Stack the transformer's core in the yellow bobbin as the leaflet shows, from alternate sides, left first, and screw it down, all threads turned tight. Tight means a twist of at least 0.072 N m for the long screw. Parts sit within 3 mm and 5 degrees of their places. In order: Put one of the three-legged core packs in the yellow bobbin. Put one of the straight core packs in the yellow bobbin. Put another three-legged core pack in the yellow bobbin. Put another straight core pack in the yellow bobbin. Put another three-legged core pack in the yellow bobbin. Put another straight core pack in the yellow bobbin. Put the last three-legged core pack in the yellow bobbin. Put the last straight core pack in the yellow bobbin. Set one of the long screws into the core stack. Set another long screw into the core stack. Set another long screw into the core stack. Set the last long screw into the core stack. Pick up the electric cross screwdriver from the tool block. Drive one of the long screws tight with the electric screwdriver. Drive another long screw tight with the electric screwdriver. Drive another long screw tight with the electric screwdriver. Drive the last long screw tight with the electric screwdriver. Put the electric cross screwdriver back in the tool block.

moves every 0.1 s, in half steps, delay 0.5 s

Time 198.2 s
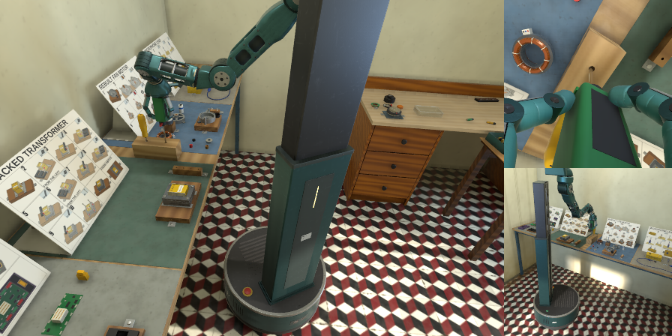C538 R412647520499600501492501400038t500478652i526515651m474515651e477593497

R502516499i467476477m533479477
R502504499i467476477m533479477
Ri467476477m533479477
Ri467476477m533479477
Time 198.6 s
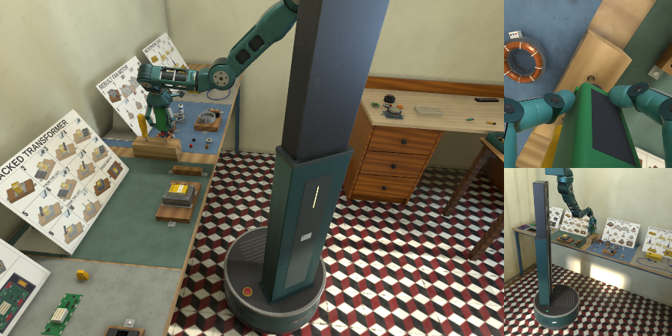C538 R412658519500600501492501400038t500478652i526515651m474515651e476593497

R500498500t500515494i474482485m526483485
Rt500505498i491493496m510494496
Rt500499500i500500501m500500501
Rt500499500i501500500m499500500
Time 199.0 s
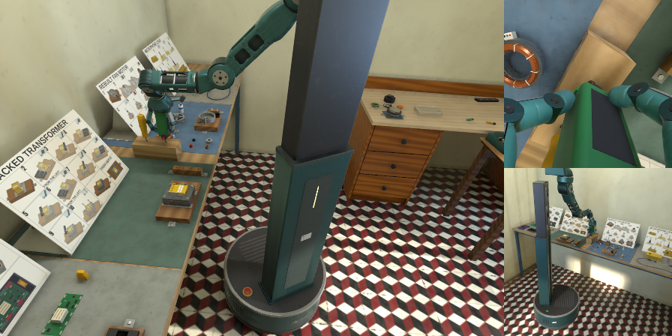C538 R412661519499600501492501400038t500478652i526515651m474515651e476592497

Rt500498500i501500500m499500500
Rt500498499i501501499m499501499
Rt500493500i504502500m496502500
Rt500485500i511506500m489506500
Rt500485501i511506501m489506501
Ri506504501m494504501
Ri501500500m499500500
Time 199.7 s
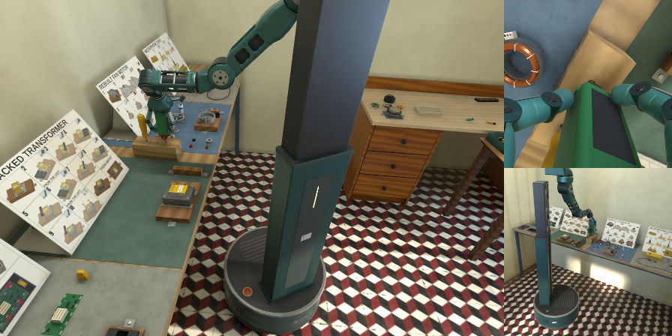C538 R412661519499600501492501400044t500476652i529517652m472516652e476592497

Rt500498500i498499500m502499500
R500498500
R500480500
R502456499
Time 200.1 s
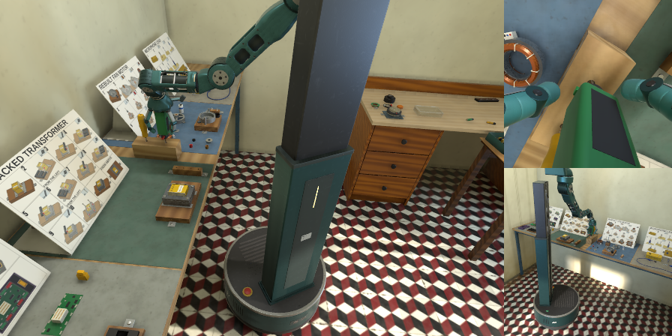C538 R412661519499600501492501400068t500461652i538522652m462522652e476592497

R502430499
R500412500
R500402500
R504402499
R521414494503496503500
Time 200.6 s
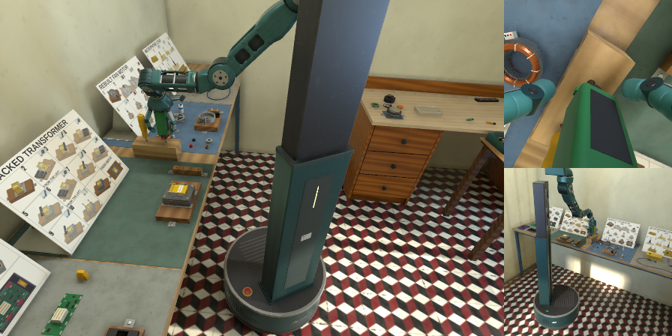C538 R412658519499600501492501400068t500458652i537521652m463521652e477593497

R545430490507492509500
R570452485508488512500
R582466481508486514500
R574478483508488512500
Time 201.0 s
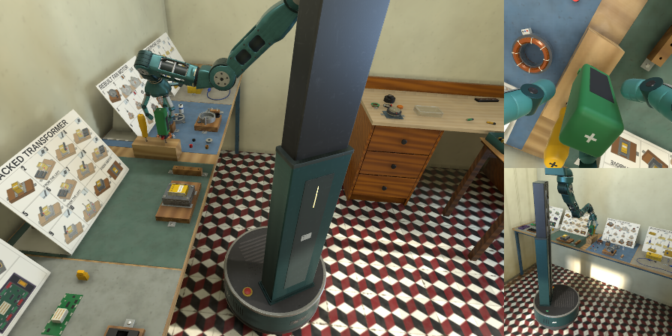C538 R412642519499600501492501400068t500458652i537521652m463521652e477593497

R555486489507490509500
R528494494
R508500500
hold
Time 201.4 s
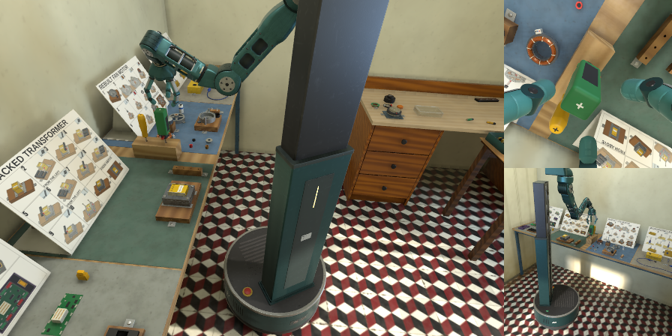C538 R420627518493600504496504400068t500458652i537521652m463521652e483598495

R498502501500500500500
R500500500
hold
hold
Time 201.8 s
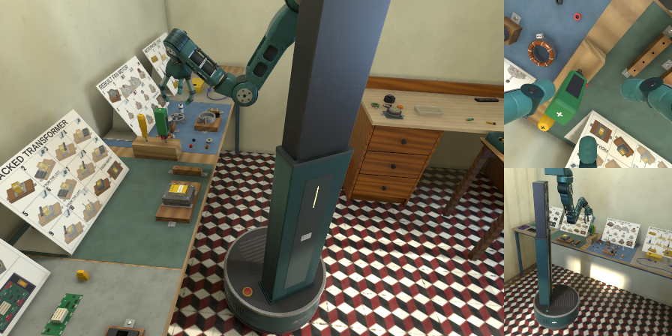C538 R432623515485599508503508400068t500458652i537521652m463521652e495605493

hold
hold
hold
hold
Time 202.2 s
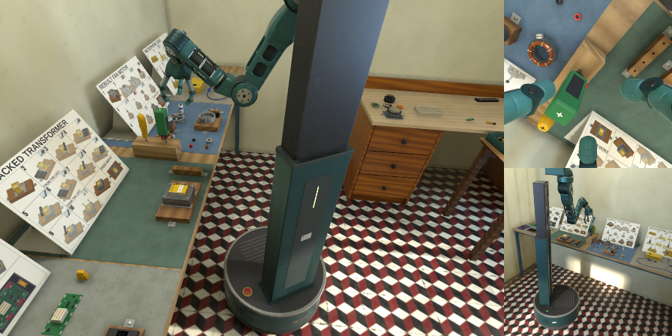C538 R431624515485599508503508400068t500458652i537521652m463521652e495605493

hold
hold
hold
hold
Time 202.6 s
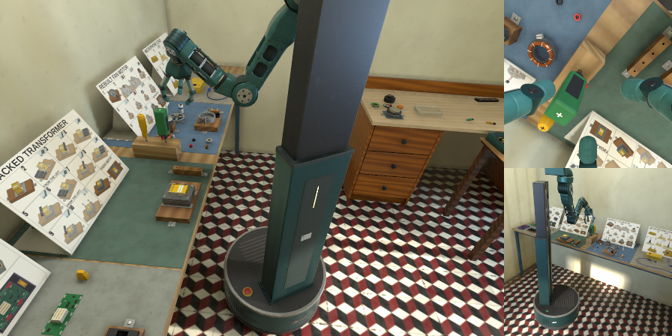C538 R432624515485599508503508400068t500458652i537521652m463521652e495605493

hold
hold
hold
hold
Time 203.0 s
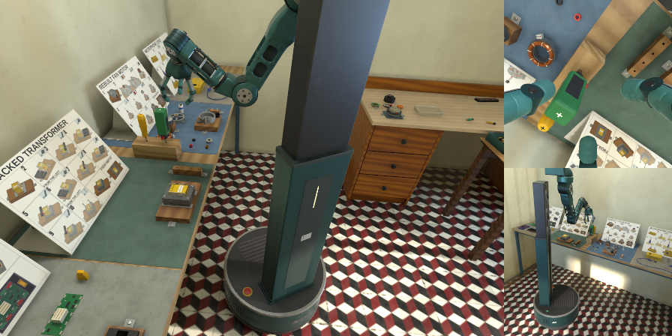C538 R432623515485599508503508400068t500458652i537521652m463521652e495605493

hold
hold
hold
hold
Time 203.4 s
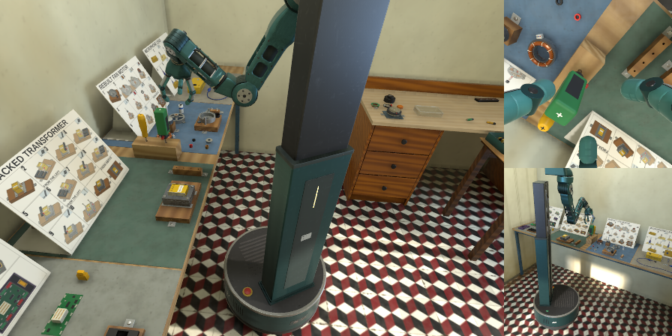C538 R432624515485599508503508400068t500458652i537521652m463521652e495605493

done
